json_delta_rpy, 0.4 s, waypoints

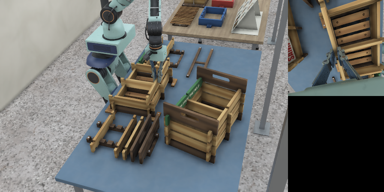R 411 -310 956, 0 -1 -100, -100 -1 0, 11. Base. Camera 912 -1645 1944, -32 73 -61, 93 35 -7

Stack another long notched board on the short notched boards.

{"arm": {"position": {"x": 1.1, "y": 4.5, "z": -2.1}, "rotation": {"roll": -0.7, "pitch": 0.0, "yaw": 0.0}, "grip": 0.00}, "base": {"forward": 0.1, "left": -0.1, "turn_left": 0.0}}
